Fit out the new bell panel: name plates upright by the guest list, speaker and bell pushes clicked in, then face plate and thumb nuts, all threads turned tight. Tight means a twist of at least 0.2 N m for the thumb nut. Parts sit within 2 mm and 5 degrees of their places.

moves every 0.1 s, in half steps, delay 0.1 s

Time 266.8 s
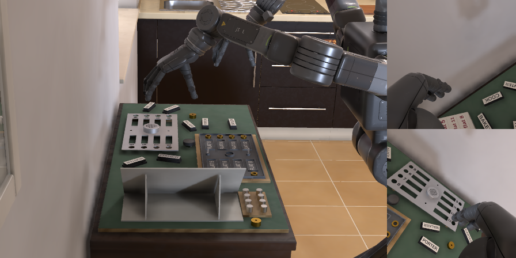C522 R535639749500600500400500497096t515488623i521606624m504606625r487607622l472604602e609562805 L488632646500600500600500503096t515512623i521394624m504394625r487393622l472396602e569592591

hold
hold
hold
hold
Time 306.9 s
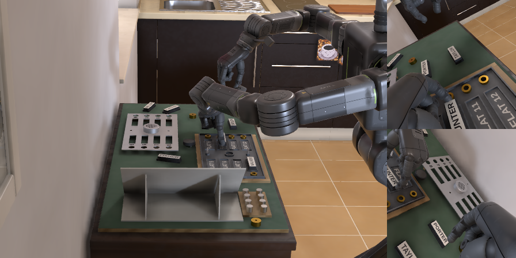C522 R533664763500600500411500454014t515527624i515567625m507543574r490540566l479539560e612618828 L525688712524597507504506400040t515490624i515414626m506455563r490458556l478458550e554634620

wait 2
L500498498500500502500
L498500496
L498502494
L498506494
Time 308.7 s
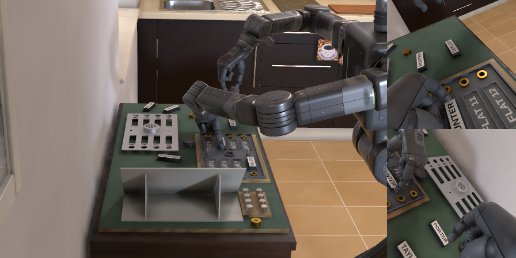C522 R533664764500600500411500454014t515527624i515567625m507543574r490540566l479539560e612618828 L524691711533594502504501400040t515489624i515413626m506455563r490458556l478458550e554636625

hold
R484500507500498502500t500495500i500505500 L502498500t500494500i500507500r500499500
R463504518500492502500t500489500i500510500 Lt500499500i500501500r500499500
R428510536500486500500t500484500i500515500 Lt500501500i500499500r500501500
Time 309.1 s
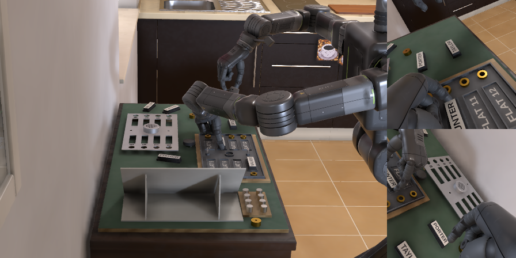C522 R532664764500600500411500454015t515526624i515568625m507543574r490540566l479539560e612618828 L524691711533594502504501400040t515490624i515413626m506455563r490458556l478458550e554636625

R401516551500480500500t500482500i500517500 Lt500501500i500498500r500501500
R382518562500476500500t500482500i500518500e429500476 Lt500502500i500498500
R374520565500474502500t500482500i500517500e420506467 Lt500502500i500497500
R378520565502474502500e412510459 L502494496t500504500i500496500
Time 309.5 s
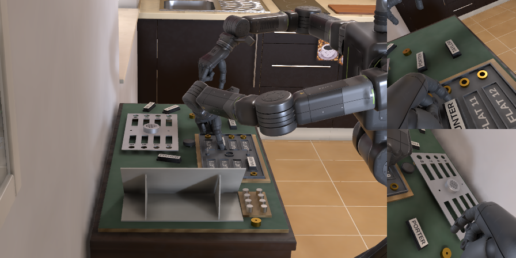C522 R515668774501600499418500443045t515506625i515588625m507543574r490540566l479539560e602619826 L524691711533594502504500400044t515492624i515411626m506455563r490458556l478458550e554636625

R386524562502476502500 L502488496
R399540554502476502500 L504476498500498500500t500505500i500499500m500501505r500501502l501502502
R413560545502478502500 L504462498500496500500i500501500m500502507r500501506l501502505
R440572533502480502500 L505442482500488504500m500501509r500501505l501503505e502460462
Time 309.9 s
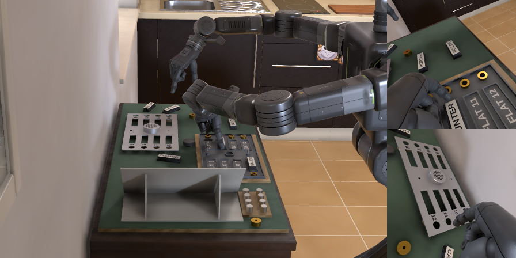C522 R492673786500600499428500430063t515494625i515599625m507543574r490540566l479539560e584622816 L524689711533594502505500400049t515496624i515407626m506456564r490459556l478458551e553635624

R469564518502486502500 L511416455500474508500m500500506l500501505
R492544508502492502500 L517412417497462512500m500499504r500500502l500500504
R502524500 L527432383497456514500r500500502
R502510498 L530460363495456514500r500500502l500500502e572448354
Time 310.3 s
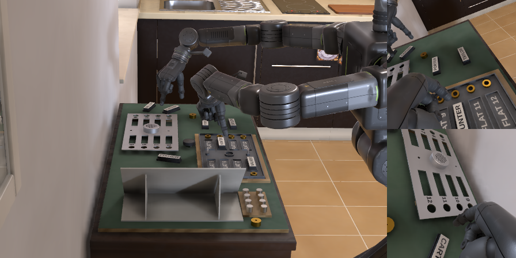C522 R483686791500600500436500423063t515494625i515599625m507543574r490540566l479539560e573628807 L525675703528596506520500402050t515498624i515408626m506457573r490460562l479461557e555625610

L530476355495456512500m500500501r500500502e588456363
R502500500 L530482357493456510500r500500502l500500501e595464381
L530484357493456510500r500500502e606474392
L530484355491456510500r500500502e616482402
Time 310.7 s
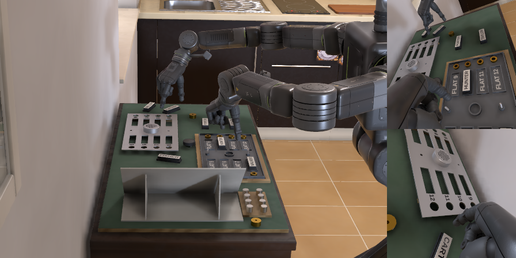C522 R483687791500600500436500423063t515494625i515599625m507543574r490540566l479539560e573629807 L529669676517598510549501413051t515498624i515408626m506456574r490460564l478461559e571616582

L530482355491456510500e621488417
L528484355489456509500e622492431
L528486355487456509500
L526486359488456507500
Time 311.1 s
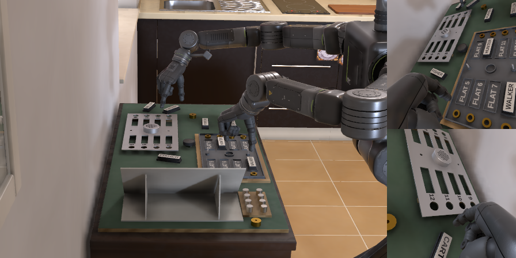C522 R484687791500600500436500423063t515494625i515599625m507543574r490540566l479539560e573629806 L534666647507599508573501431051t515498624i515408626m506456574r490460566l478461559e595613564

L526484365488458505500
L523486383490464503500
L517488415492474504500
L511494453494486502500
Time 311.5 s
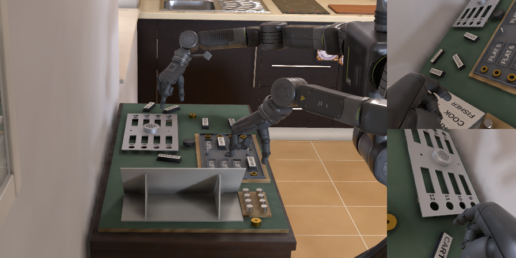C522 R484687791500600500436500423063t515494625i515599625m507543574r490540566l479539560e573629806 L538664620500600502589501455051t515498624i515408626m506456574r490460566l478461559e618615556

hold
L500498496498498500500
hold
hold
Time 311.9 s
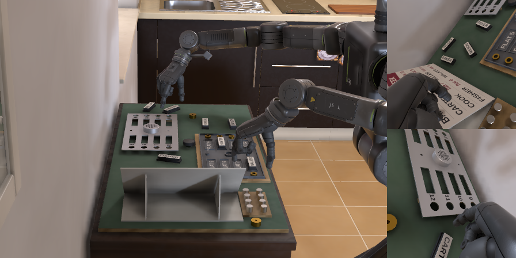C522 R484687791500600500436500423063t515494625i515599625m507543574r490540566l479539560e573629806 L539663614499600500592500461051t515498624i515408626m506456574r490460566l478461559e622616555

hold
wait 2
R500498502 L502500502
hold
hold
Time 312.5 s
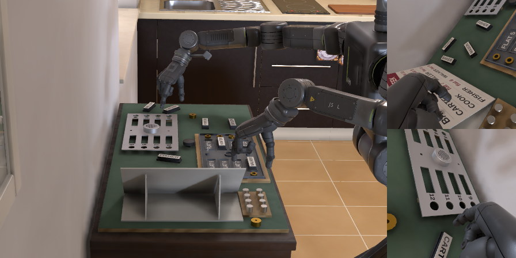C522 R483687791500600500436500423063t515494625i515599625m507543574r490540566l479539560e573629806 L538664614499600499592500461051t515498624i515408626m506456574r490460566l478461559e622616555

hold
R502512500500498500500t500502500i500497500
R502526500t500504500i500494500
R502528500
R502516502t500503500i500495500
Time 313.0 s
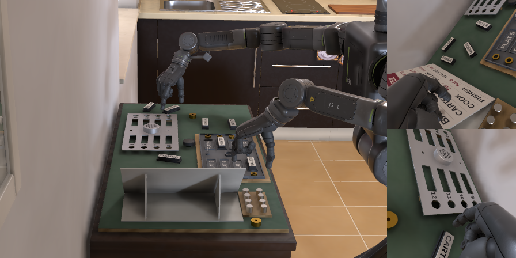C522 R483690791500600500437500422059t515496625i515596625m507543574r490540566l479539560e572630805 L539664615499600499592500461051t515498624i515408626m506456574r490460566l478461559e622616555

R502506502t500503500i500495500
Rt500503500i500495500
Rt500503500i500495500
Rt500503500i500495500
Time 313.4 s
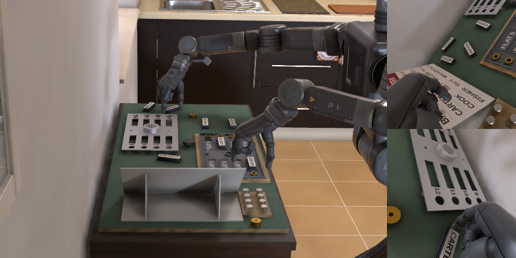C522 R484693791500600500437500422051t515500625i515589625m507543574r490540566l479539560e572632805 L538664615499600499592500461051t515498624i515408626m506456574r490460566l478461559e622616555

Rt500503500i500495500
Rt500503500i500495500
Rt500503500i500495500
Ri500499500
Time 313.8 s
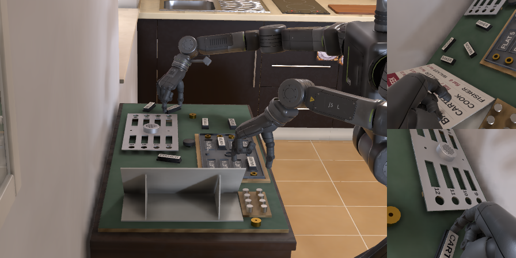C522 R483693791500600500437500422045t515504625i515583625m507543574r490540566l479539560e572632805 L538664615499600499592500461051t515498624i515408626m506456574r490460566l478461559e622616555

Rt500501500i500497500
R502494500t500506500i500493500m500500498r500501498l500501499
R502480498500498500500i501492500m500500497r500500497l500500498
R509462490500494500500t500508500i501492500m500500497l501500497
R530446464502486500500t500509500i501491499m500500497r500500497l501500497
R556442431504478502500t501511500i501490499m500500497r500500497e543464546
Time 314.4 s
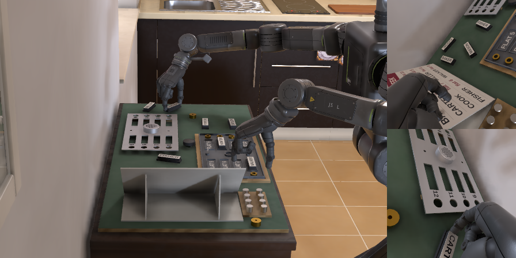C522 R484689791500600500438500421043t515504625i515581626m507543571r490540563l479539558e572630806 L538664615499600499592500461051t515498624i515408626m506456574r490460566l478461559e622616555

R579458406504474502500t501512500i501488499m500500497r500500497l500500498
R592480391502472502500t501513500m500500497r500500497l500500498
R594494387502472502500
R595500385502470502500m500500497r500501497l500501498 L500498500
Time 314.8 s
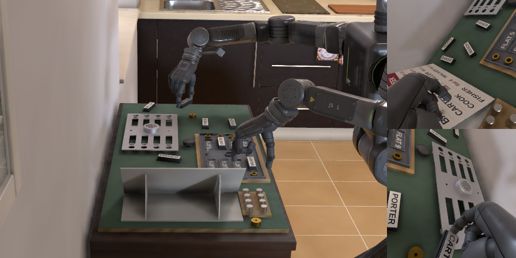C522 R497681774498600503452501413043t515505625i515581625m507543568r490540560l479539555e581625814 L539664615499600499592500461051t515498624i515408626m506456574r490460566l478461559e622616555

R595500385504470502500
R593498385502472502500e500494500
R593498385502472502500m500501498r499501499l500501498e492492496
R593498385502472502500
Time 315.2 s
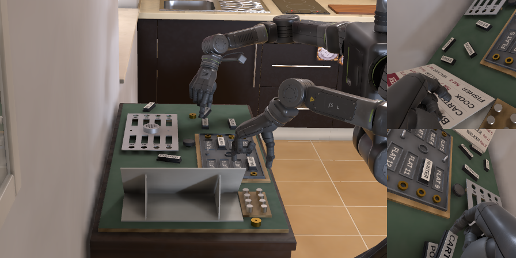C522 R512682754495600505468503405043t515505625i515581625m507543565r490541558l479540553e584625817 L538664615499600499592500461051t515498624i515408626m506456574r490460566l478461559e622616555

R594500387502470502500
R594498387502470504500m500501499r500501499l500501499
R590504393502472504500
R582512400500476502500e456506461
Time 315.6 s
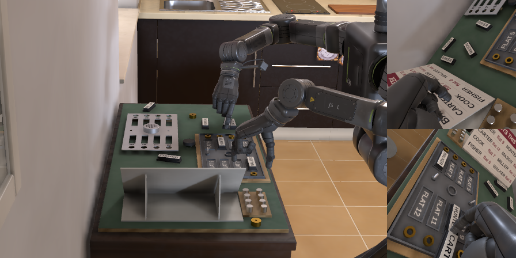C522 R532682728492600506489505401043t515505625i515581625m507545563r490542557l478541551e580625813 L539664614499600499592500461051t515498624i515408626m506456574r490460566l478461559e622616555

R558522429500482502500
R536526458500486502500
R515524485
R504516496
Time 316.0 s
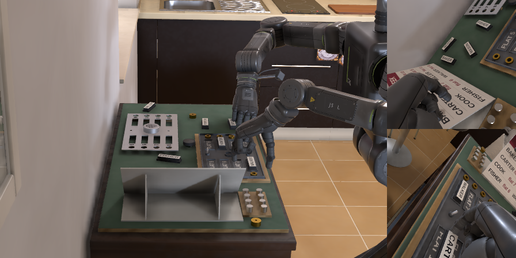C522 R544685713489599505503506400043t515505625i515581625m507545563r490542556l478542551e572627807 L539664614499600500592500461051t515498624i515408626m506456574r490460566l478461559e622616555

R500508502
hold
hold
hold
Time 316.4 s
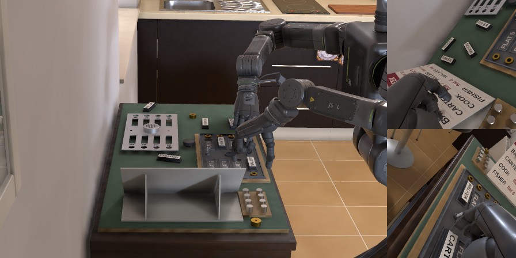C522 R545688712489599505504505400043t515505625i515581625m507545563r490542556l478542551e572628806 L539664614499600499592500461051t515498624i515408626m506456574r490460566l478461559e622616555

hold
hold
R500500504
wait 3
R498498498
R498498496500500502500
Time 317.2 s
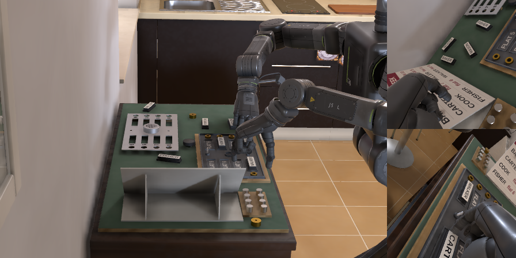C522 R544688712489599505504505400043t515505625i515581625m507545563r490542556l478542551e572628806 L539664614499600499592500461051t515498624i515408626m506456574r490460566l478461559e622616555

R496500494
R498504496498500502500
R500508498
R502508500
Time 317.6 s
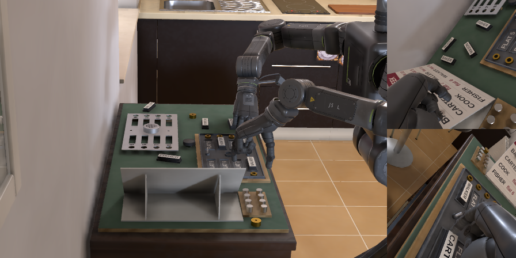C522 R544688711488599505504505400043t515505625i515581625m507545563r490542556l478542551e572628806 L539664614499600499592500461051t515498624i515408626m506456574r490460566l478461559e622616555

R502506498
R506502496
R506502496498500498500
R502502498497500490500
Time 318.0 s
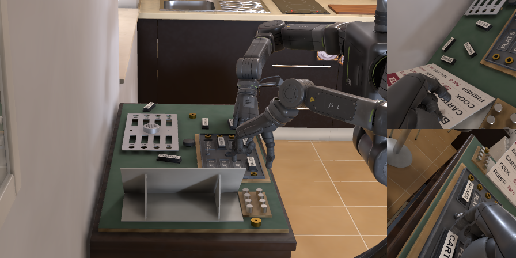C522 R544690711488599504503504400043t515505625i515581625m507545563r490542556l478542551e571629805 L539664614499600499592500461051t515498624i515408626m506456574r490460566l478461559e622616555

R498504502495500486500
R496502504493500484500
R496502504495500488500
hold
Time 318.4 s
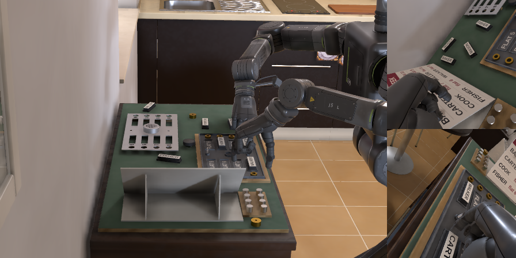C522 R544690711496600501504501400044t515504625i515581625m507545563r490542556l478542551e572630805 L538664614499600499592500461051t515498624i515408626m506456574r490460566l478461559e622616555

hold
hold
Rt501507500i500494499 L489500511t500505500i500495500
R500498502t500501500i500499500 L472504527t500508500i500492500
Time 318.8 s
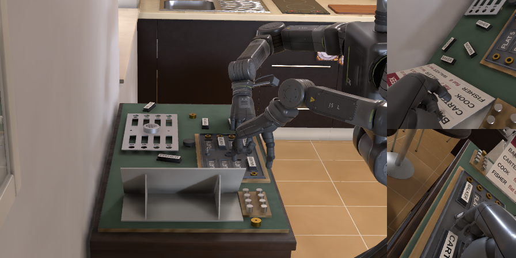C522 R544691711498600500504500400044t515504625i515581625m507545563r490542556l478542551e572631805 L538664614499600499592500461051t515498624i515408626m506456574r490460566l478461559e622616555

Rt500499500i500501500 L443508549500502500500
Rt500498500i500501500 L420512568500504500500e388484528
Rt500498500i500502500 L403516583500504500500e369482543
R500498502t500497500i500503500 L399518589500504500500
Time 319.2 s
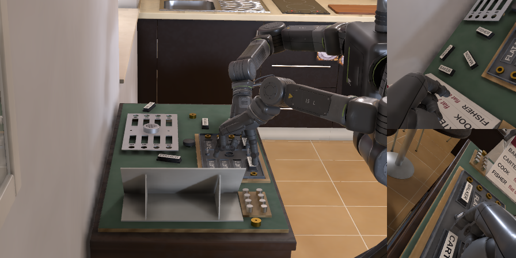C522 R544690711498600500504500400047t515502624i515583625m507545563r490542556l478542551e572631805 L527666625500600500591500459063t515506624i515400626m506456574r490460566l478461559e608614558

R502492502t500496500i500504500 L397518590500504500500
R502486502t500498500i500507500m500499504r500500503l500499503 L397518590500504500500
R502470502500504500500t500501500i500506500m500499506r500499504 L399522589500504502500
R502454506500512500500t500504500r500497504l501498506 L401530587502504502500e403512585
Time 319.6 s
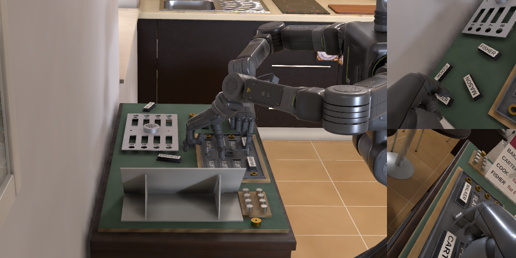C522 R544689711499600500503500400053t515499624i515588625m507544565r490542557l478541552e572630805 L506670643501600500590499457063t515506624i515400626m506456574r490460566l478461559e583613571

R496426528500534500500t500503500m500500506r500499505l501499503e526458534 L418552572e421522580
R489408557500556500500m500500505 L437572555500502502500
R481416593500570500500m499499505r500500504l500500502 L464570532500502502500
R475442621500574498500r500500502 L485552513
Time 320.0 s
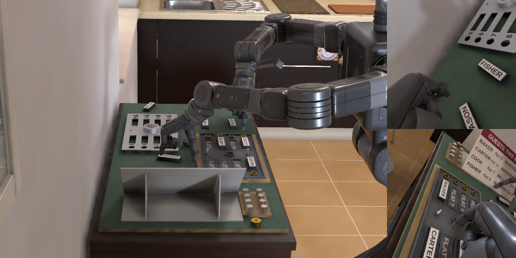C522 R542674719498600500477500403050t515502624i515591625m507544572r490541563l479540556e577623811 L491681656501600500589499455063t515506624i515400626m506456574r490460566l478461559e567617588

R470460635500576498500m500500501r500500502 L498530500
R468470638500574498500r500500502l500500502 L502518498
R468474636500574498500
R471476629500570498500
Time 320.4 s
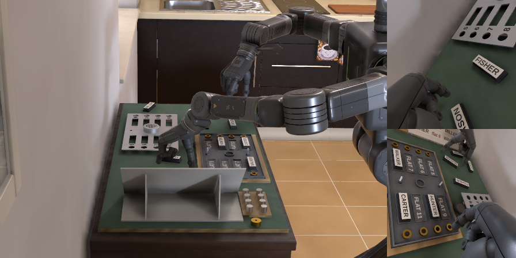C522 R537667745500600500432500427050t515502624i515591625m506544574r490540566l478540558e598619824 L490687657500600500589500454063t515506624i515400626m506456574r490460566l478461559e565622590

R476480599500554500500
R484486565502536500500l501499501
R494492530502516500500
hold
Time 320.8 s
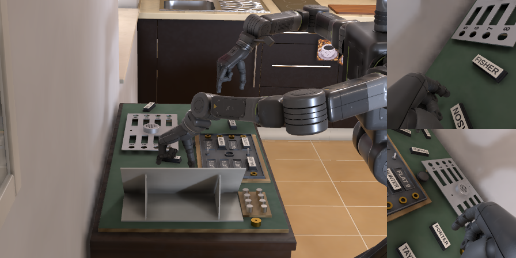C522 R533664763500600500412500453050t515502624i515591625m506544574r490540566l479539560e611618828 L490688657500600500589500455063t515506624i515400626m506456574r490460566l478461559e565622590

hold
R502498498500500500500
L502498498
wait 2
R504498494 L502498496
hold
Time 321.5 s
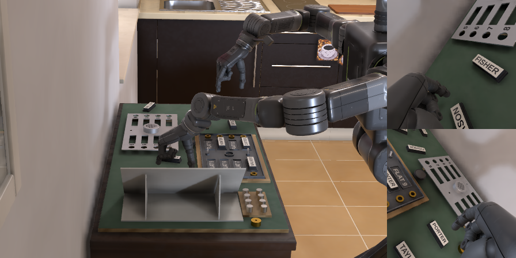C522 R533664764500600500411500454050t515502624i515591625m506544574r490540566l479539560e612618828 L490688657500600500589500455063t515506624i515400626m506456574r490460566l478461559e565622590

hold
hold
L502512500500502500500t500497500i500502500
L502526500t500494500i500504500
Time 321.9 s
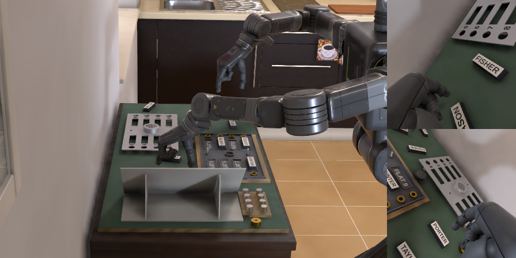C522 R533664763500600500411500454050t515502624i515591625m506544574r490540566l479539560e612618828 L490688657500600500589500455063t515506624i515400626m506456574r490460566l478461559e565622590

L504528500500502500500i500504500
L502518498t500495500i500504500
L502506498t500495500i500504500
Lt500495500i500504500
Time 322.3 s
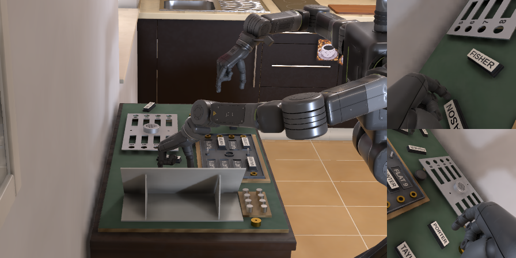C522 R533664763500600500411500454050t515502624i515591625m506544574r490540566l479539560e612618828 L490693657500600500589500454053t516499624i515406626m506456574r490460566l478461559e565625591

Lt500495500i500503500
L502498498t500495500i500503500
Lt500495500i500503500
Lt500495500i500503500
Lt500496500i500504500
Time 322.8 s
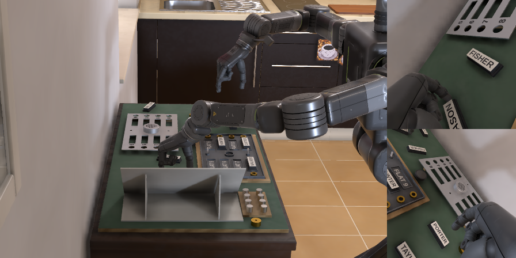C522 R533664763500600500411500454050t515502624i515591625m506544574r490540566l479539560e612618828 L490693657500600500589500453044t516492624i515411626m506456574r490460566l478461559e565625591

Lt500499500i500501500
Lt500495500i500505500m500500499r500500499l501500499
L502496498500502500500t500493500i500506500m500500497r500500497l501500498
L502484498500508500500t500492500i500507500l501500497
L508470502500518502500t500492500i500507500m500500497r500500497
L529454516498542504500t500491499i500509500m500500497r500500497l500500498e509476484
L554448533498566508500t500490499i501510500m500500497r500500497l500500498e513478481
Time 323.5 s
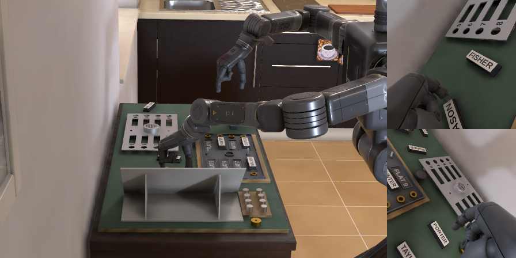C522 R533664763501600500411500454050t515502624i515591625m506544574r490540566l479539560e612618828 L491690657500600500586500449040t515490625i515413625m506456571r490460563l479461557e565624590

L580458547497584510500t500489499i501512500m500500497r500500497l500500498e515492479
L591478555499592510500e513512485
L595500555500590508500t501488500i501513500m500500497r500500497l500499498e508526492
L587508551502584508500e504532500
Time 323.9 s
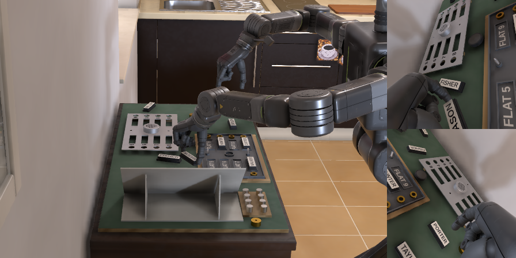C522 R533664763501600500411500454050t515502624i515591625m506544574r490540566l479539560e612618828 L504683665494600499550503413040t515489624i515413625m506456568r490460560l479460554e568622586

L564516536504564506500e500530506
L541522522504544504500t500488499m500500497r499499498l500499498
L518518509502522502500
L508514502
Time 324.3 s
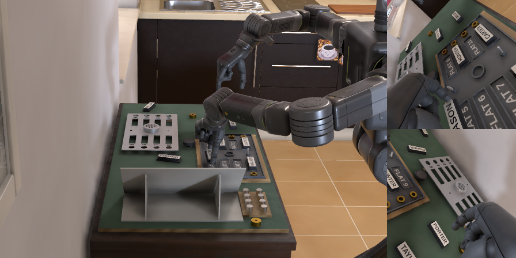C522 R533664763500600500411500454050t515502624i515591625m506544574r490540566l479539560e612618828 L516686673489599505507505400040t515489625i515413626m506456565r490460558l479459553e568627587

L502506498m500499499r500498499l500499499
hold
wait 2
L500500498
L500506496500498500500
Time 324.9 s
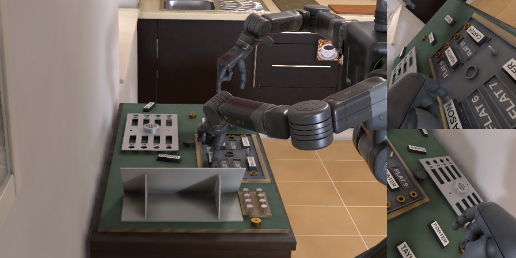C522 R533664763500600500411500454050t515502624i515591625m506544574r490540566l479539560e612618828 L517688674489599505503506400040t515489625i515413626m506455563r490457556l478458551e568629587

L500508494
L502508494
L504504494
L508502494
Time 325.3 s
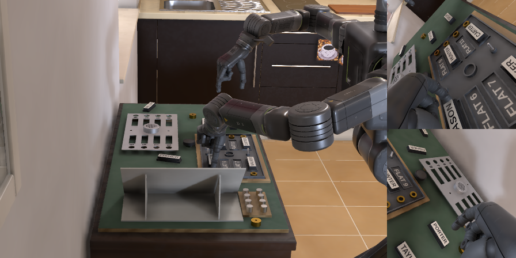C522 R533664763500600500411500454050t515502624i515591625m506544574r490540566l479539560e612618828 L517689673490599505504506400040t515489625i515413626m506455563r490457556l478458551e568630587

L508500492498500498500
L504502496495500490500
L498504498493500486500t502489499
L496504500493500484500
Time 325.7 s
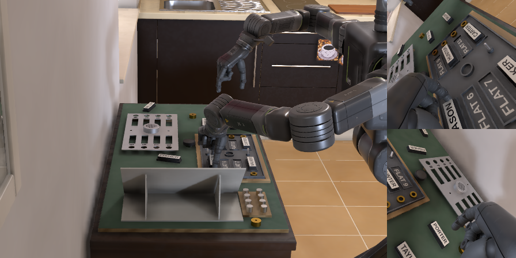C522 R533664763500600500411500454050t515502624i515591625m506544574r490540566l479539560e612618828 L518690672492600504504504400040t514488625i515412626m506455563r490457556l478458551e568630587

L496502502495500488500
hold
hold
hold
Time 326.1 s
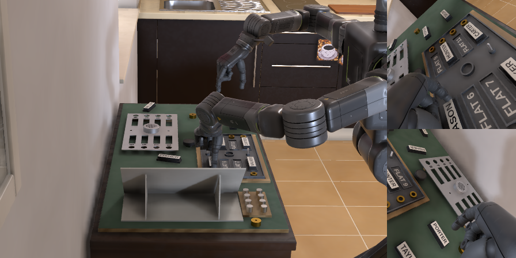C522 R533664763500600500411500454050t515502624i515591625m506544574r490540566l479539560e612618828 L517691673500600500504500400040t515489624i515413626m506455563r490457556l478458551e566629591

hold
Lt501493500i500507500
Lt500499500i500501500
Lt500501500i500499500
Lt500501500i500498500
Lt500502500i500498500
Lt500503500i500498500
Lt500507500i500496500m500501503r500501502l500501502
Li500495500m500501507r500501504l500501503
